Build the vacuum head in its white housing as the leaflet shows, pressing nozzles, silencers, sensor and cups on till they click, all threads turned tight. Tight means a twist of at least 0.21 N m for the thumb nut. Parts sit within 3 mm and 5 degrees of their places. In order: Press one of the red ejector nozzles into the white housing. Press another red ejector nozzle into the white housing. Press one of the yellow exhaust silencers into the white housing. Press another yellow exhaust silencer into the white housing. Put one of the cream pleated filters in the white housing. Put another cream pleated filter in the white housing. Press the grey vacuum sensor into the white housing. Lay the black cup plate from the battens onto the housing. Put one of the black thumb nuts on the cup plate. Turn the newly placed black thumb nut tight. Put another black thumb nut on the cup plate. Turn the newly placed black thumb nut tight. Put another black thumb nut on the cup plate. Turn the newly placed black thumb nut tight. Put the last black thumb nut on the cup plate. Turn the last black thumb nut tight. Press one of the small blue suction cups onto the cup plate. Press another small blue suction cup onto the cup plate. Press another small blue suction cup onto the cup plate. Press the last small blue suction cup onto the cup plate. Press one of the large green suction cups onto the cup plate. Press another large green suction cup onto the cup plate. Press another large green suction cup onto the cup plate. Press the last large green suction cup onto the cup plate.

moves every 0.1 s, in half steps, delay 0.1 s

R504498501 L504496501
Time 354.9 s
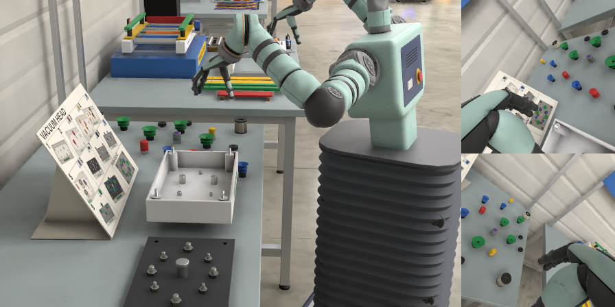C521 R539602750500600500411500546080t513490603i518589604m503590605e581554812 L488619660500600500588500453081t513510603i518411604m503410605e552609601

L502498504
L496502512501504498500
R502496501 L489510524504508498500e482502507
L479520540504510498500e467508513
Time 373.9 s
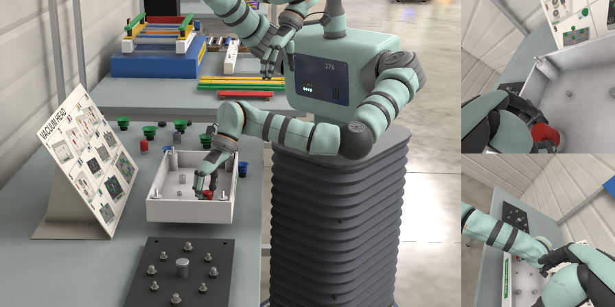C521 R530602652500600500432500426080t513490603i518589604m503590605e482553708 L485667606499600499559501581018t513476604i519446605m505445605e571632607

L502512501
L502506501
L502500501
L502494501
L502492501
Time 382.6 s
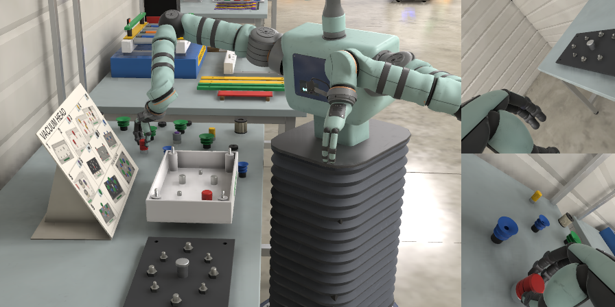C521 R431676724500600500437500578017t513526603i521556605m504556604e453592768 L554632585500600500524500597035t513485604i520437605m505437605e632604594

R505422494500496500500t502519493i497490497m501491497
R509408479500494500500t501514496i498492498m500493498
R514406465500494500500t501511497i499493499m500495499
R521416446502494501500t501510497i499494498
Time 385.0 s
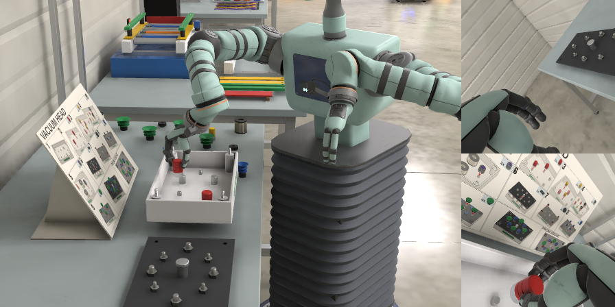C521 R467655624500600501420500560020t513524604i520557605m506556605e483594683 L555632585500600500524500597035t513485604i520437605m505437605e632604594

R500498500499500502500t501517494i499491497m499492497
Rt501516495
R499498504t501514496i498492498m500493498
hold
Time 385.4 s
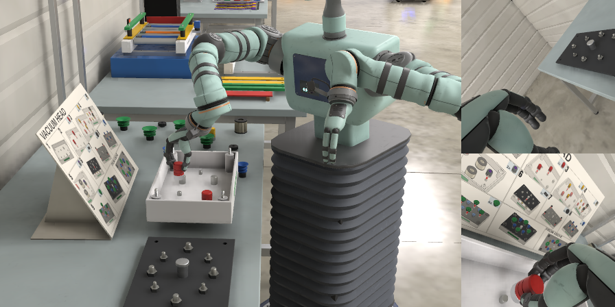C521 R467655623500600500419500559018t513525604i520556605m505556605e484595682 L555632585500600500524500597035t513485604i520437605m505437605e632604594

hold
R498496506t501513496i499492498m500494498
Rt501511497i499493498m500495498
R498496506t501510497
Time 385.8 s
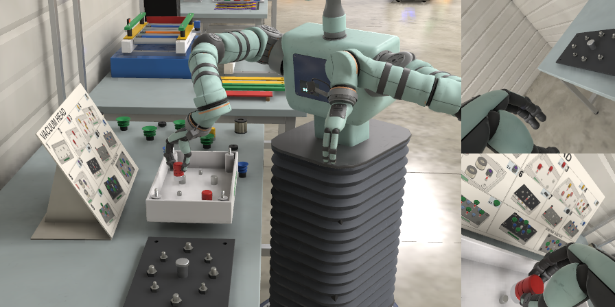C521 R467655623500600500419500559019t513525604i520557605m505556605e483595683 L555632585500600500524500597035t513485604i520437605m505437605e632604594

Rt501509498i499494499m500496499
hold
Rt501511497
R500500503t501510497
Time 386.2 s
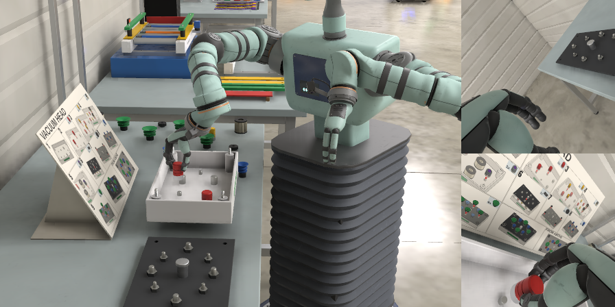C521 R466655624500600500419500559019t513524604i520557606m505556605e483595683 L555632585500600500524500597035t513485604i520437605m505437605e632604594

R502506504t500508498i500495499m501497499
R502516504t500506499i500496499
R502528501t500505499m500498499e505532494
R502530501t500505499i499497499m500498499e505536494
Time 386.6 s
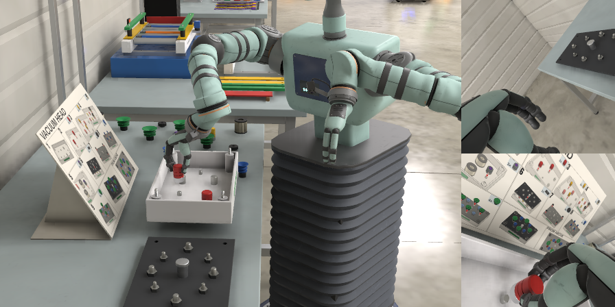C521 R466658623499600500419499559020t513524605i520557606m506556606e483598682 L555632585500600500524500597035t513485604i520437605m505437605e632604594

R503524502t500504499m500499499
R502516504
R499508504t501506498m500498499
R499506504t501510498i499495499m500496499
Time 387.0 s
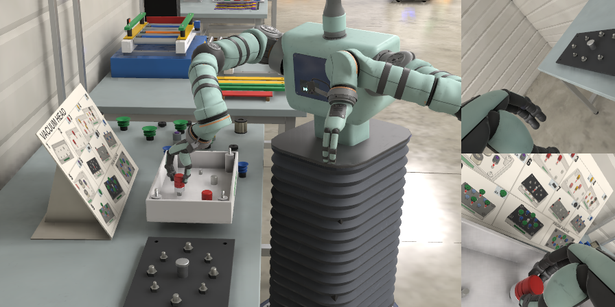C521 R467664623500600500419499559021t513523605i520557605m505557605e484602682 L555632585500600500524500597035t513485604i520437605m505437605e632604594

R500508503t501514496i499493498m500494498
R500506503t502517495i499491498m500492498
hold
Rt501515496m500493498
